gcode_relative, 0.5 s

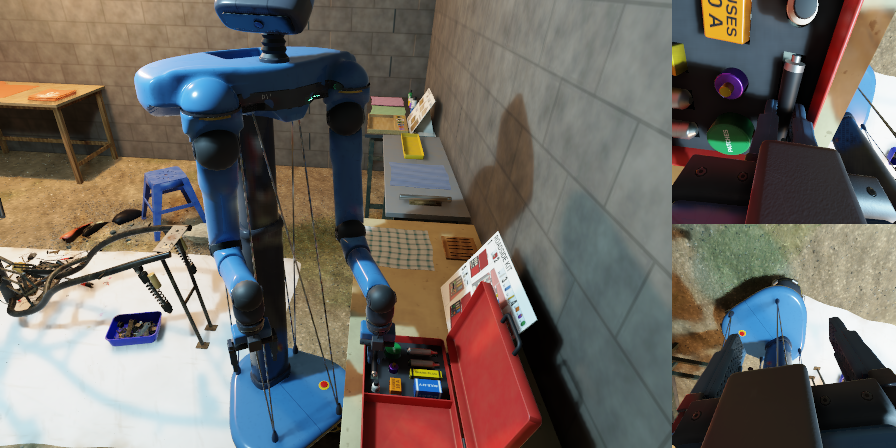R 299 -285 95, 0 0 -100, -34 -94 0, 94. L 470 8 36, 0 0 -100, -72 -69 1, 17. Base. Camera 1003 -642 980, -64 58 -51, 66 75 2

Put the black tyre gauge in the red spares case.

T2 G91 G1 X-0.5 Y1.5 Z-5.0 A0.2 B0.0 C0.0 S9.3
